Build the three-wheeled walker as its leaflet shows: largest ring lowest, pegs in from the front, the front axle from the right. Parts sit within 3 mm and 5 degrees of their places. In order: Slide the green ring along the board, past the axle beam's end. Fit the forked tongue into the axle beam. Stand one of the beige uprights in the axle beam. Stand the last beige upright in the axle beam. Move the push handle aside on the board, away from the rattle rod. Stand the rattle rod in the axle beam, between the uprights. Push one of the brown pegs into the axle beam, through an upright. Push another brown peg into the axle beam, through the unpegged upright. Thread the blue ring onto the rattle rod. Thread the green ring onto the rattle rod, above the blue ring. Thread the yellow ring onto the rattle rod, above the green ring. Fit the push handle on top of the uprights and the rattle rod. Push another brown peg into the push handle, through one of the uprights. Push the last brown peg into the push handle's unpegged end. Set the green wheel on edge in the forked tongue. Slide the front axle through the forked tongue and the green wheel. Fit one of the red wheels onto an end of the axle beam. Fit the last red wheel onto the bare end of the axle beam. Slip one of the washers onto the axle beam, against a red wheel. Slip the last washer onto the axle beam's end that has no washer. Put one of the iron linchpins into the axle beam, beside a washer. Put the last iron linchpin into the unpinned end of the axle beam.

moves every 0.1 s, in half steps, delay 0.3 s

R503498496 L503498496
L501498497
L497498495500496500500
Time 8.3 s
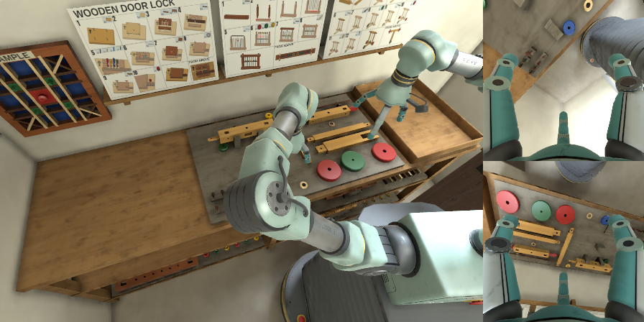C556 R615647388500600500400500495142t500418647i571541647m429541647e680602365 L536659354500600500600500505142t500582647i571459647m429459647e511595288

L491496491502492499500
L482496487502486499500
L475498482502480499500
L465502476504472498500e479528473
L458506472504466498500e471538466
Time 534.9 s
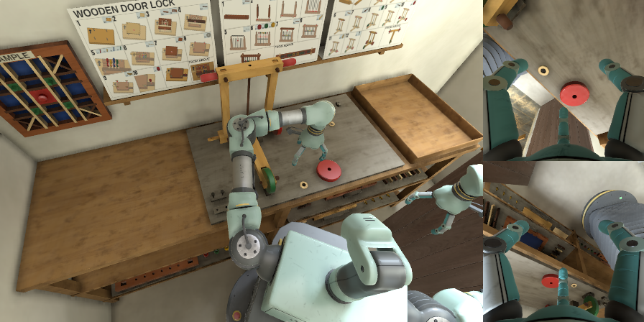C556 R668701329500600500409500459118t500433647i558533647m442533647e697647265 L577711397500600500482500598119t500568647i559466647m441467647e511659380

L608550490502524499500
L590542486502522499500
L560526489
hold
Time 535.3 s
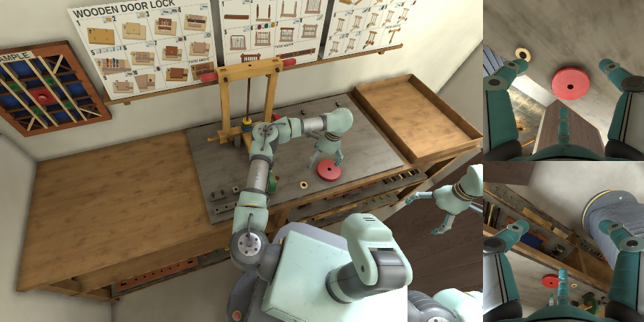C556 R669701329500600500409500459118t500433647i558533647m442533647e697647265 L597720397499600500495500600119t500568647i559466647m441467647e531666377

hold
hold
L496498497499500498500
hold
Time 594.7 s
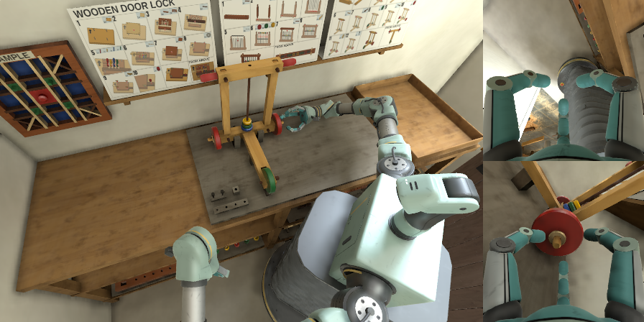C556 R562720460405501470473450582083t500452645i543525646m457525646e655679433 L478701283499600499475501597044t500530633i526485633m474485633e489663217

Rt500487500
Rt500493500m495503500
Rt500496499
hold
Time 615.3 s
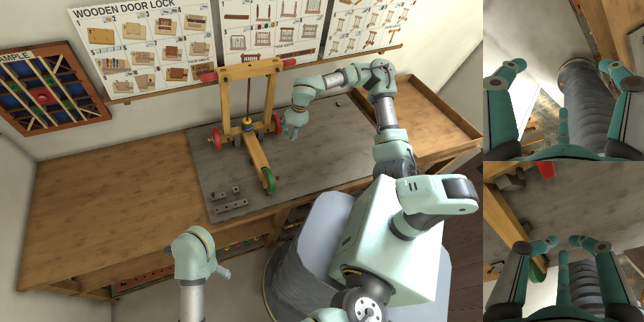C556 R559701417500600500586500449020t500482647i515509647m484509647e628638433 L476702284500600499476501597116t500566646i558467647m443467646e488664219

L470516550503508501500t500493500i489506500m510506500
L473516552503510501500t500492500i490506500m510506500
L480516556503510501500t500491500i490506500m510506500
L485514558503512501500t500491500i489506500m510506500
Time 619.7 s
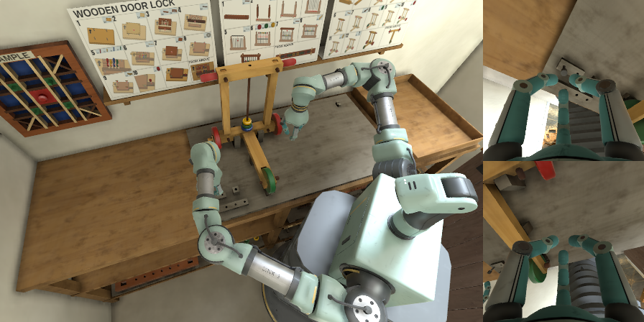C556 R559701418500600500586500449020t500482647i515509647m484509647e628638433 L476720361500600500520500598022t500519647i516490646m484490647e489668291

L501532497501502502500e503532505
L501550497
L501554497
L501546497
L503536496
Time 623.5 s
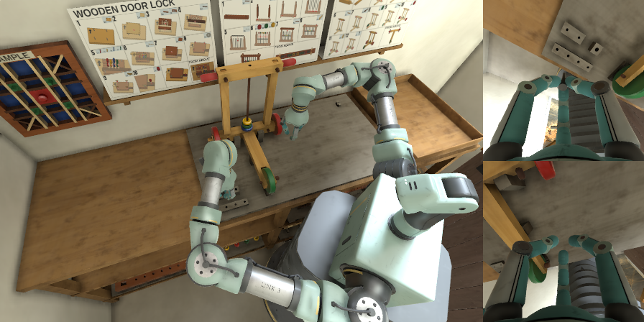C556 R559701418500600500586500449020t500482647i515509647m484509647e628638433 L489699346499600500521500598008t500512646i511493646m490494646e485658278

B500500496
B500501488
B500502478
B500504469
B500504461
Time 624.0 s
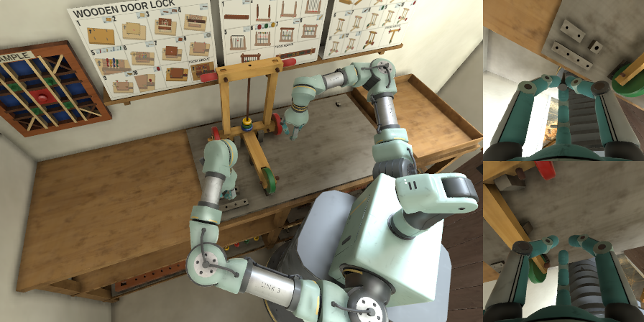C556 R560701418500600500586500449020t500482647i515509647m484509647e629638433 L490699347500600500522500598008t500512646i511493646m490494646e485658280

B501505453
B501506445
L501498497 B500507438
B500507432
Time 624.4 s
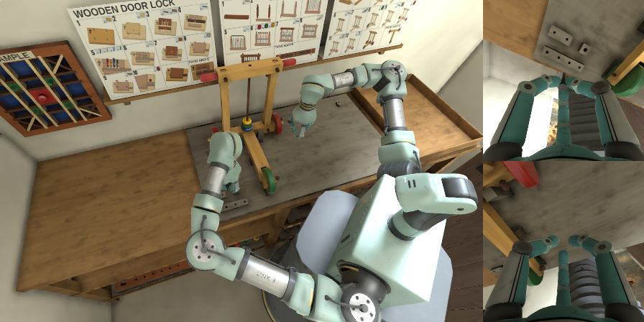C556 R571701421500600500581500441020t500482647i515509647m484509647e643638428 L494699356500600500531500595008t500512646i511493646m490494646e483658291

B501507427
B501508422
B501509418
B501509415
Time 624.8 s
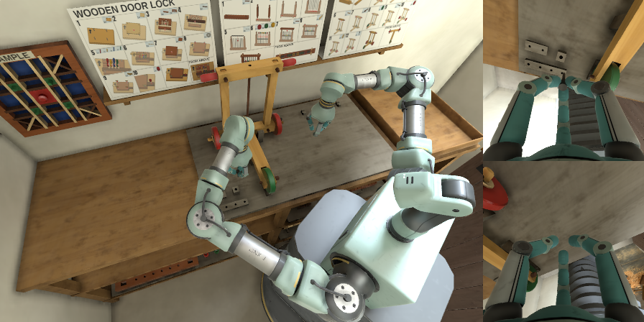C556 R593701423500600500569500427020t500482647i515509647m484509647e666638417 L506699374499600500548500588008t500512646i511493646m490494646e483658313

B501509414
B501509413
B501509413
L498498496502500499500 B501509414
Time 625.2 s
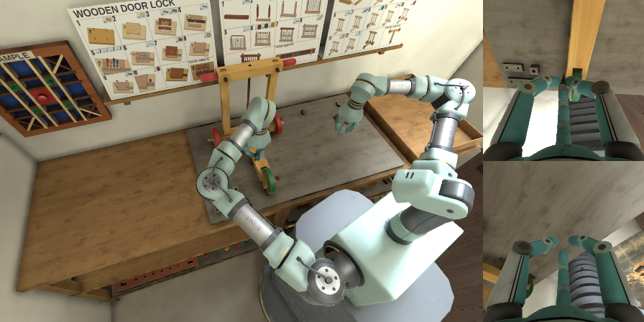C556 R621701421500600500550500413020t500482647i515509647m484509647e691638397 L525699393499600500567501574008t500512646i511493646m490494646e488658340

B501508417
L498498496m513507493 B501508420
B501508424
B500508428
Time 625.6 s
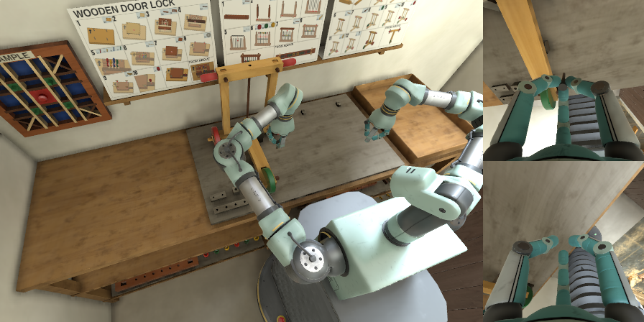C556 R649701411500600500527500404020t500482647i515509647m484509647e711638371 L549699408499600500583500555008t500512646i511493646m490494646e500658365

B500507434
B500506441
B501505449
B501504457
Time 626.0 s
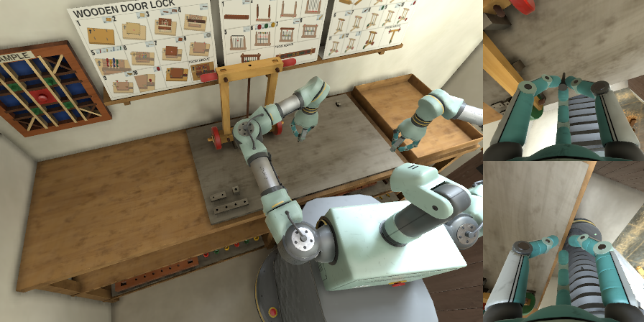C556 R671701397500600500505500400020t500482647i515509647m484509647e723638346 L573699415500600500593500536008t500512646i511493646m490494646e515658383

B500504465
B500503473
B500502482
L496496497 B500501491
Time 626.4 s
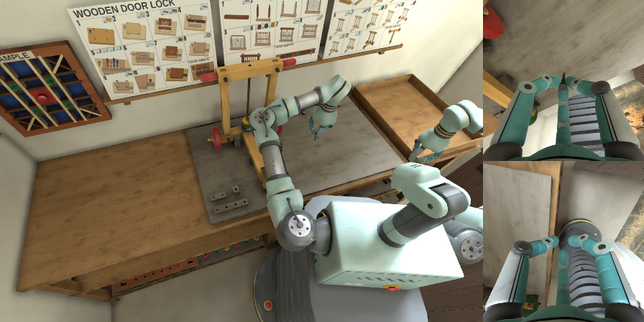C556 R684701386500600500491500400020t500482647i515509647m484509647e728638329 L589699417500600500597500523008t500512646i511493646m490494646e526658393

hold
hold
L484492495501498497500
L469484492501494493500
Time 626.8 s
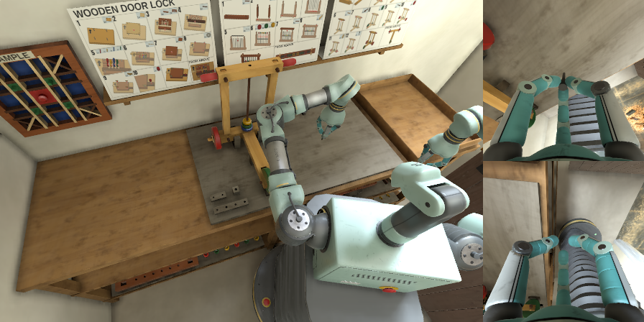C556 R687701382500600500487500401020t500482647i515509647m484509647e728638324 L594699417500600501598500519008t500512646i511493646m490494646e529658395

L438472485500488487500
L410460480500484482500
L385452475500480478500
L371450471500478478500
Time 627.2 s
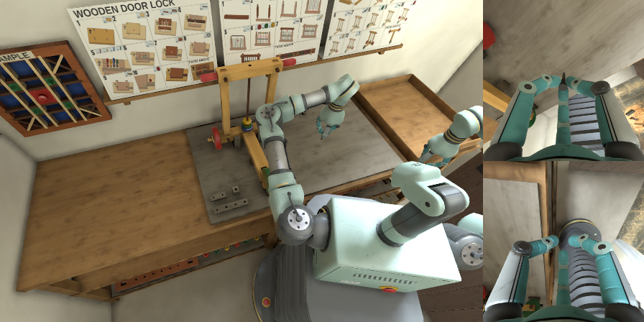C556 R687701382500600500487500401020t500482647i515509647m484509647e728638324 L592698417502600501598498520008t500512646i511493646m490494646e524658394

L366452469500476478500e365518445
L364456470498476479500e372520438
L363462473496476480500
L362464474495476482500
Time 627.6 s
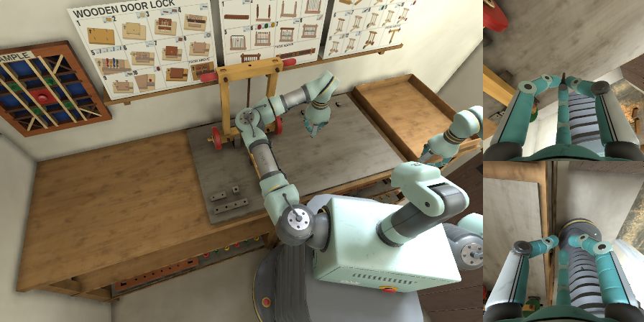C556 R687701382500600500487500401020t500482647i515509647m484509647e728638324 L575691414514599502594487531008t500512646i511493646m490494646e503660388

L360470474494476485500
L358474475494476485500
L359478477495476487500
L357482478493474488500
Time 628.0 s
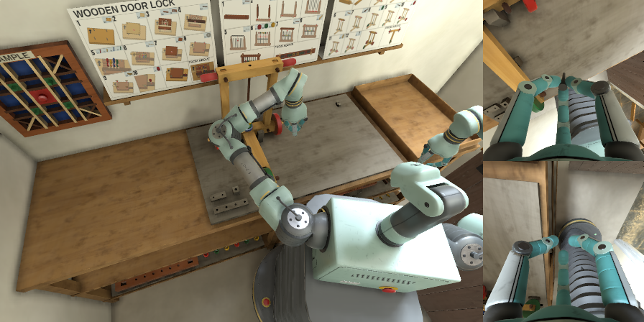C556 R687701382500600500487500401020t500482647i515509647m484509647e728638324 L553685410524597503587477543008t500512646i511493646m490494646e483663376

L359488482493474490500
L358492484491474491500
L358498489492472493500
L358504493490472494500
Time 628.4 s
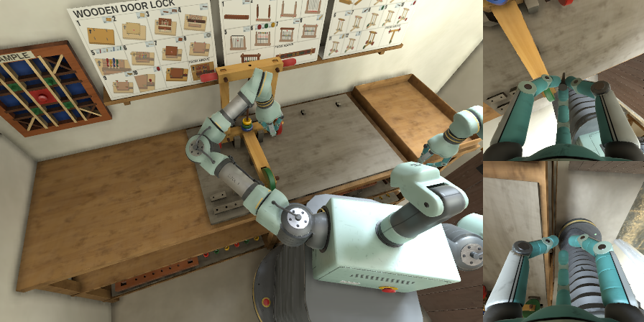C556 R687701382500600500487500401020t500482647i515509647m484509647e728638324 L531682406531595504578472556008t500512646i511493646m490494646e468663360

L360510497491470496500
L361518503490470498500
L364528513490466503500
L371536521488464507500
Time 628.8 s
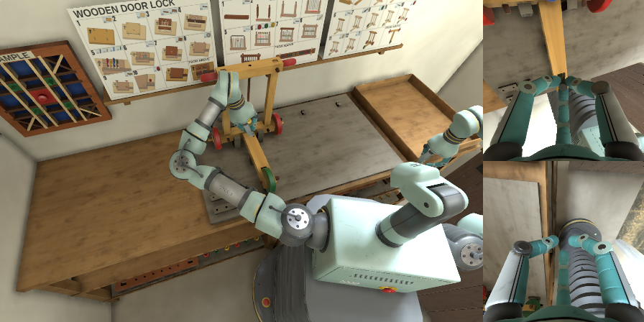C556 R687701382500600500487500401020t500482647i515509647m484509647e728638325 L508682405535594504567472568008t500512646i511493646m490494646e460663347

L380548534487462509500
L391560546486462512500
L407572560489462517500
L426580571490460519500
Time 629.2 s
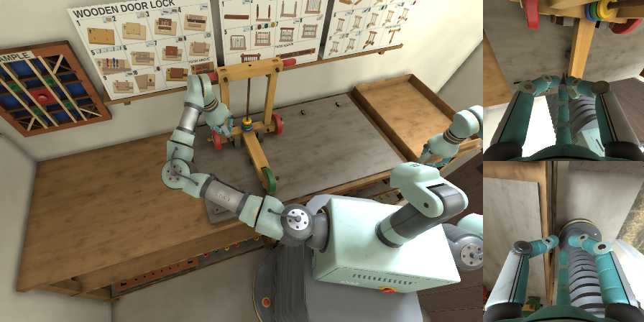C556 R687701382500600500487500401020t500482647i515509647m484509647e728638325 L486687408534594505554477581008t500512646i511493646m490494646e458663342

L450584581492462523500
L470584584492464523500
L485572574495472521500
L494554557497478515500
